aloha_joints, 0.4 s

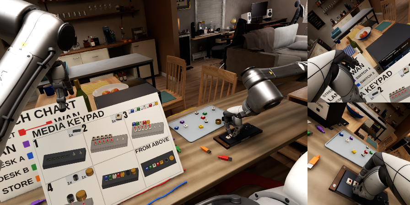R joints 78 56 -59 132 -120 95 -93, 480 -106 38, 0 0 -100, 100 2 0, 2, tips 16 37 134, 17 62 135, 7 48 70, -11 46 62. L joints 62 91 -13 111 92 -100 38, 534 453 333, 0 0 -100, -100 0 0, 104, tips 9 10 133, 25 -112 135, 7 -113 135, -11 -113 131. Torso joints 540. Base. Camera -8 359 516, 86 -26 -43, -34 -93 -13
[1.084, 1.581, -0.223, 1.935, 1.609, -1.749, 0.665, 1.00, 0.009, 0.010, 0.133, 0.025, -0.112, 0.135, 0.007, -0.113, 0.135, -0.011, -0.113, 0.131, 1.367, 0.975, -1.038, 2.306, -2.086, 1.666, -1.616, 0.02, 0.016, 0.037, 0.134, 0.017, 0.062, 0.135, 0.007, 0.048, 0.070, -0.011, 0.046, 0.062, 0.540, 0.000, 0.000, 0.000]

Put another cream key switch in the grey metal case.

[1.086, 1.580, -0.224, 1.934, 1.609, -1.750, 0.665, 1.00, 0.009, 0.010, 0.133, 0.025, -0.112, 0.135, 0.007, -0.113, 0.135, -0.011, -0.113, 0.131, 1.366, 0.977, -1.039, 2.308, -2.085, 1.667, -1.616, 0.03, 0.016, 0.036, 0.134, 0.017, 0.063, 0.135, 0.007, 0.048, 0.068, -0.011, 0.046, 0.061, 0.540, 0.000, 0.000, 0.000]
